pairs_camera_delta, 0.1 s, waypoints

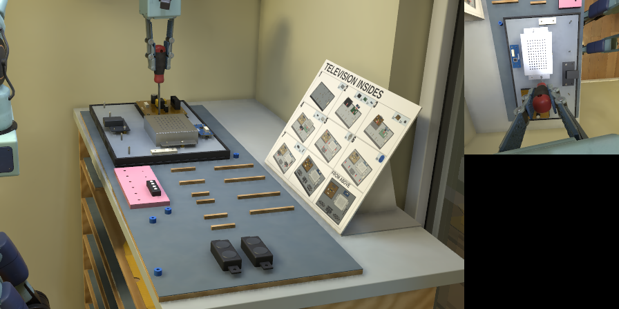R -193 -248 1869, -5 94 35, -86 14 -48, 30. Base. Camera 644, 4 -94 -35

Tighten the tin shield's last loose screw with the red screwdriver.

position x=+0 y=+1 z=-2 rotation rx=+2.0 ry=-46.4 rz=-17.4 grip=-14
